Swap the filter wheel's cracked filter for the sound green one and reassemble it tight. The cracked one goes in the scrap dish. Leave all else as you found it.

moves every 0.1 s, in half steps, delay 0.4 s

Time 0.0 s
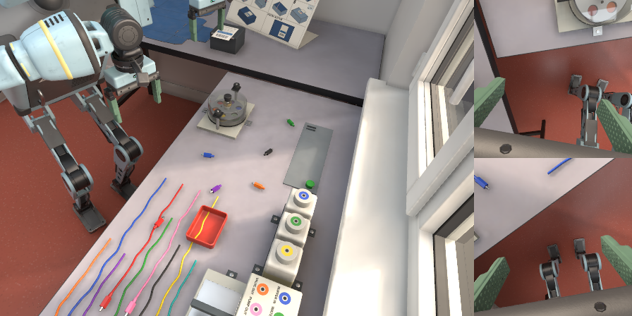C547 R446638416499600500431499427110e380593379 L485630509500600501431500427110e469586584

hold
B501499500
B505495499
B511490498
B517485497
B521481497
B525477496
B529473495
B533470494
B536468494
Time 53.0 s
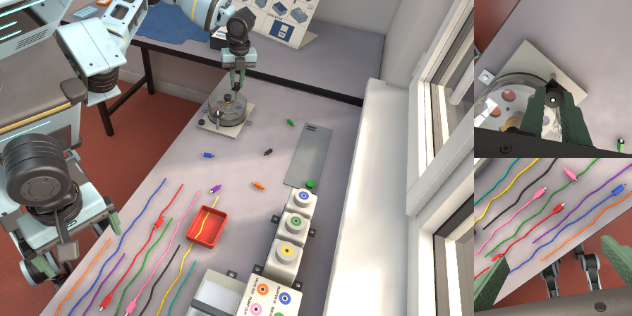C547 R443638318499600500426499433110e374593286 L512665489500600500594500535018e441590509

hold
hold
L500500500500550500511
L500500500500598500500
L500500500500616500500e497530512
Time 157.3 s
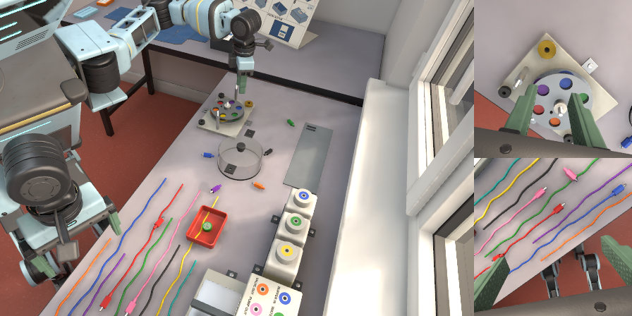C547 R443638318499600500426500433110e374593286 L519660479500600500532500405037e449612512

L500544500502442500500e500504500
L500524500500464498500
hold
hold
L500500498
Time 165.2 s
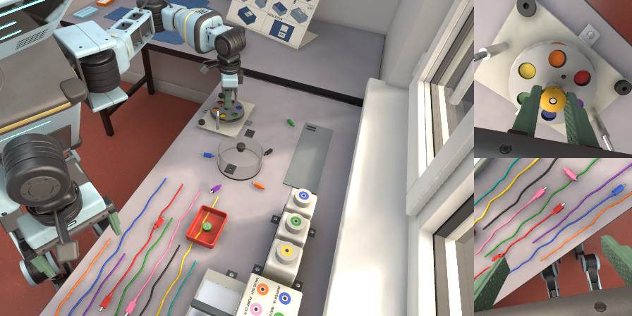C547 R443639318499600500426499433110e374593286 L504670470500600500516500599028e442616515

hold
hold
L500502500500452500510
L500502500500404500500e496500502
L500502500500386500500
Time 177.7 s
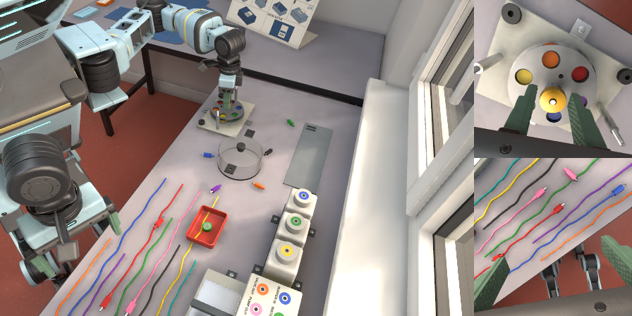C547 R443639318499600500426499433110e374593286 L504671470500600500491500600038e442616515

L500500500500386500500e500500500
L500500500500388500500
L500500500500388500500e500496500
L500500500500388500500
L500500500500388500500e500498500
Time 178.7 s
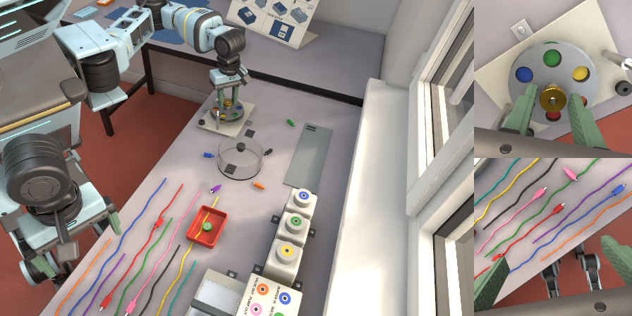C547 R443638318499600500426499433110e374593286 L504671470500600500420500439038e442614515

L500500500498386500500e498498500
L500500500498386500500
L500500500500386500500e500498500
L500500500500388500500
L500500500500388500500e500496500
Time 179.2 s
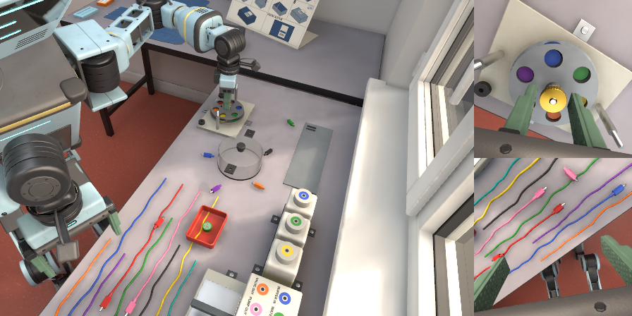C547 R443639318499600500426499433110e374593286 L504671470500600500514500401038e442613515

L500500500500388500500
L500500500498388500500e498496500
L500500500498388500500
L500500500500384500500e500498500
L500500500500390500462
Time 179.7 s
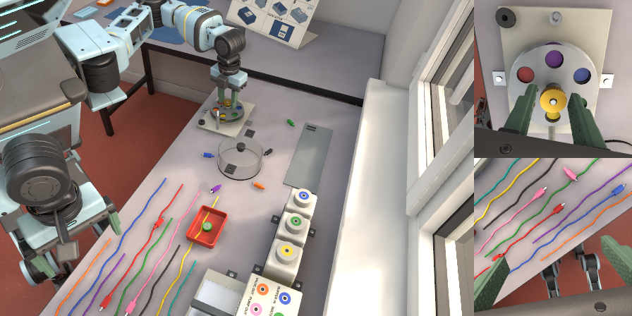C547 R443638318499600500426499433110e374593286 L504671470500600500594500465038e442611514

L500500500500464500500
L500500500500556500500e500506500
L500500500500604500500
L500500500500614500500e502508500
L500500500500614500500
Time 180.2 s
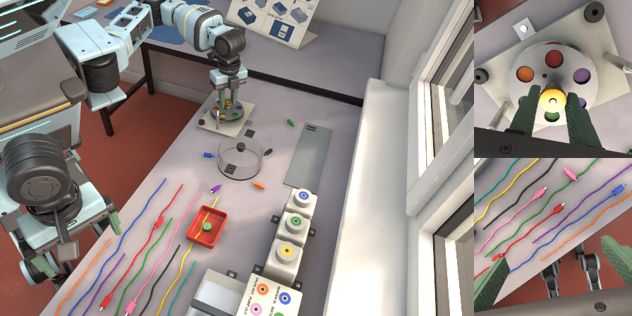C547 R443638318499600500426499433110e374593286 L504671470500600500589500546028e442610514

L500500500500612500500e502506500
L500500500500612500500
L500500500500612498500e500508500
L500500500500614498500
L500500500500612500500e502510500
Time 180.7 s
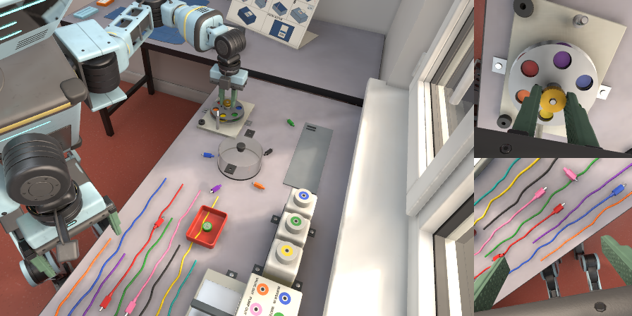C547 R443638318499600500426500433110e374593286 L504671470500600500585500448028e442612514

L500500500500614500500
L500500500500612500500e500506500
L500500500500614500500
L500500500500614500500e502508500
L500500500500612500500
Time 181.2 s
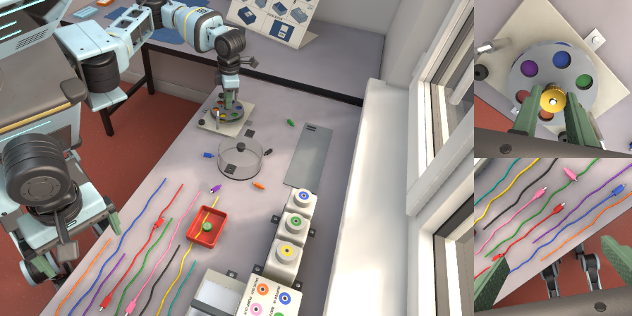C547 R443639318499600500426499433110e374593286 L504671470500600500497500400028e442614515

L500500500500612500500e500502500
L500500500500614500500e500504500
L500500500500612500500
L500500500500612500500e498508502
L500500500500614500500
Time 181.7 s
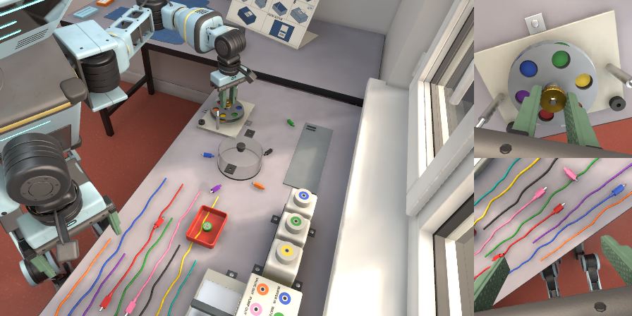C547 R443639318499600500426499433110e374593286 L504671470500600500411500455028e442615515

L500500500500614500500e500504500
L500500500500614500500
L500500500500612500500e500504500
L500500500500612500500
L500500500500614500500e500504500
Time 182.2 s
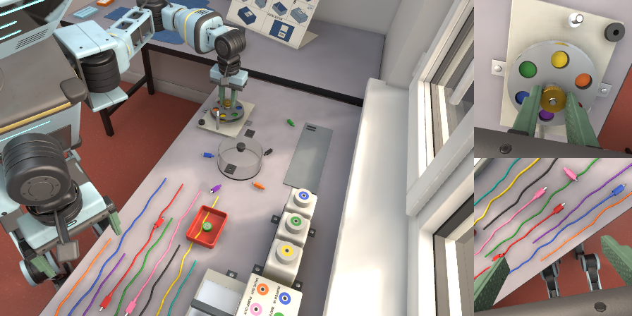C547 R443639318499600500426500433110e374593286 L504671470500600500417500556028e442616515

L500500500500612500500e500506500
L500500500500612500500e500506500
L500500500500584500500
L500500500500540500500
hold
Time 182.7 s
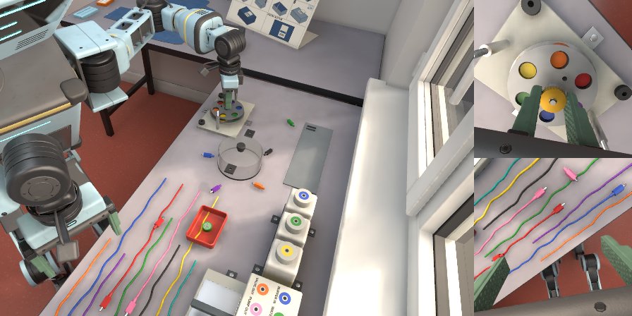C547 R443639318499600500426499433110e374593286 L504671470500600500508500600028e442617515

hold
L500500500500452500510e498504502
L500500500500404500500
L500500500500390500500e500498500
L500500500500388500500
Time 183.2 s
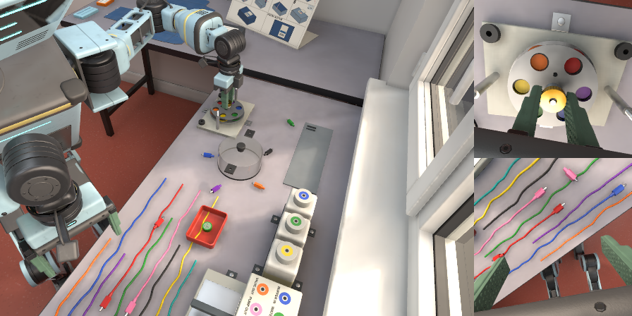C547 R443638318499600500426499433110e374593286 L504671470500600500545500589028e442617515

L500500500500388500500e500500500
L500500500500386500500
L500500500500388500500e500498500
L500500500500388500500
L500500500500388500500e500498500
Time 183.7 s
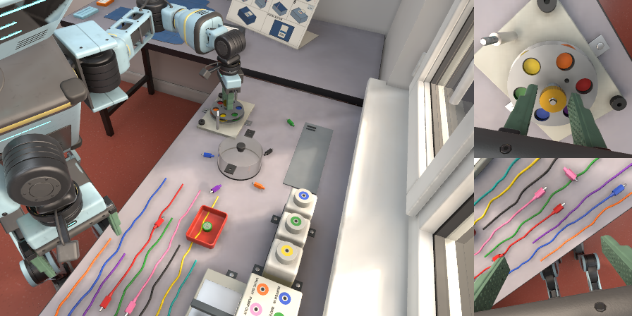C547 R443639318499600500426499433110e374593286 L504671470500600500450500587038e442616515

L500500500500386500500
L500500500500386500500e500500500
L500500500500388500500
L500500500500388500500e500498500
L500500500500388500500
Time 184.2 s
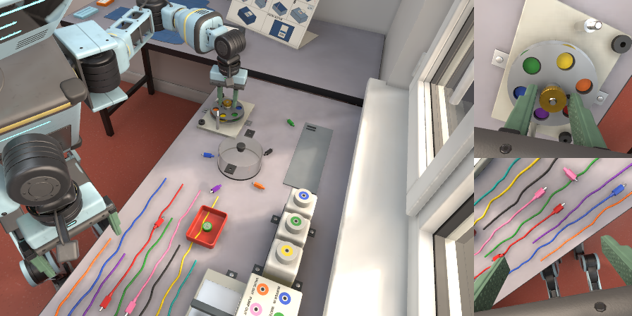C547 R443638318499600500426499433110e374593286 L504671470500600500400500498038e442615515

L500500500500388500500e500498500
L500500500500388500500
L500500500500388500500e500498500
L500500500500388500500
L500500500498388500500e498498500
